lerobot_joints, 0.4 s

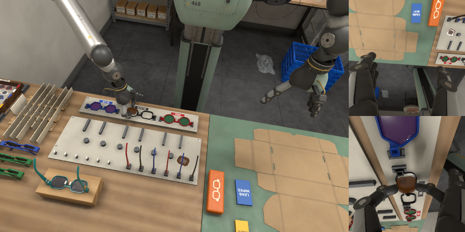R joints 79 65 -114 116 -50 -8 -44, 387 -268 23, -1 24 -97, -100 1 1, 32, tips 0 -26 129, 23 91 138, 0 24 131, -23 94 137. L joints 137 46 -131 113 -75 27 -121, 486 290 327, 0 0 -100, 0 -100 0, 126, tips 0 76 145, 23 -74 147, 0 -74 147, -23 -74 147. Torso joints 782. Base. Camera 991 -34 815, -61 -4 -79, -16 98 8
{"right_j1.pos": 79.4, "right_j2.pos": 64.9, "right_j3.pos": -114.5, "right_j4.pos": 115.8, "right_j5.pos": -50.4, "right_j6.pos": -8.2, "right_j7.pos": -44.5, "right_grip.pos": 26, "right_thumb_x.pos": 0.0, "right_thumb_y.pos": -26.3, "right_thumb_z.pos": 128.9, "right_index_x.pos": 23.0, "right_index_y.pos": 91.0, "right_index_z.pos": 138.3, "right_middle_x.pos": 0.0, "right_middle_y.pos": 23.6, "right_middle_z.pos": 130.9, "right_ring_x.pos": -23.0, "right_ring_y.pos": 93.6, "right_ring_z.pos": 136.8, "left_j1.pos": 137.3, "left_j2.pos": 46.3, "left_j3.pos": -131.1, "left_j4.pos": 112.9, "left_j5.pos": -74.5, "left_j6.pos": 26.7, "left_j7.pos": -121.3, "left_grip.pos": 100, "left_thumb_x.pos": 0.0, "left_thumb_y.pos": 75.7, "left_thumb_z.pos": 144.9, "left_index_x.pos": 23.0, "left_index_y.pos": -74.0, "left_index_z.pos": 146.6, "left_middle_x.pos": 0.0, "left_middle_y.pos": -74.0, "left_middle_z.pos": 146.6, "left_ring_x.pos": -23.0, "left_ring_y.pos": -74.0, "left_ring_z.pos": 146.6, "t1.pos": 781.9, "forward.pos": 0.0, "left.pos": 0.0, "turn_left.pos": 0.0}

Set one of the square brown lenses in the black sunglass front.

{"right_j1.pos": 79.3, "right_j2.pos": 62.7, "right_j3.pos": -114.6, "right_j4.pos": 114.8, "right_j5.pos": -52.2, "right_j6.pos": -8.9, "right_j7.pos": -42.7, "right_grip.pos": 24, "right_thumb_x.pos": 0.0, "right_thumb_y.pos": -26.3, "right_thumb_z.pos": 128.9, "right_index_x.pos": 23.0, "right_index_y.pos": 90.9, "right_index_z.pos": 138.4, "right_middle_x.pos": 0.0, "right_middle_y.pos": 23.6, "right_middle_z.pos": 130.9, "right_ring_x.pos": -23.0, "right_ring_y.pos": 94.6, "right_ring_z.pos": 136.8, "left_j1.pos": 137.3, "left_j2.pos": 46.3, "left_j3.pos": -131.1, "left_j4.pos": 112.9, "left_j5.pos": -74.5, "left_j6.pos": 26.7, "left_j7.pos": -121.3, "left_grip.pos": 100, "left_thumb_x.pos": 0.0, "left_thumb_y.pos": 75.7, "left_thumb_z.pos": 144.9, "left_index_x.pos": 23.0, "left_index_y.pos": -74.0, "left_index_z.pos": 146.6, "left_middle_x.pos": 0.0, "left_middle_y.pos": -74.0, "left_middle_z.pos": 146.6, "left_ring_x.pos": -23.0, "left_ring_y.pos": -74.0, "left_ring_z.pos": 146.6, "t1.pos": 782.0, "forward.pos": 0.0, "left.pos": 0.1, "turn_left.pos": 0.0}
